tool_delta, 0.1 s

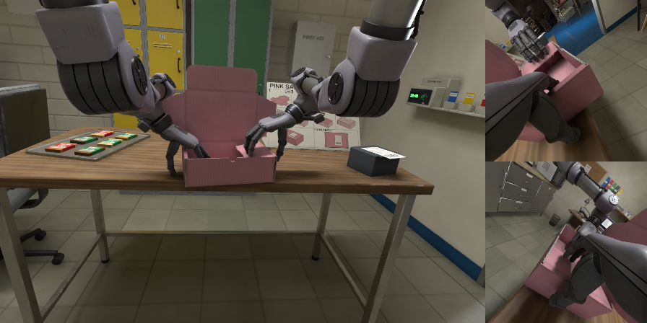R 78 226 719, -23 97 -6, -94 -24 -26, 76, tips 15 1 125, 25 91 125, 5 93 125, -15 92 121, -35 82 111. L -146 282 686, 4 100 1, -98 4 -18, 68, tips 15 -9 124, 24 -86 126, 5 -98 126, -14 -86 121, -36 -86 109. Base. Camera 1097, 2 33 94, 100 -6 0

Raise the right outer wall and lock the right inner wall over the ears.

R500504503501500500492t500504500i499495500m500495500r500495500l499501498 L508502514497501500499t500499500i500500500m500500500r500500500l500500500 B500500500
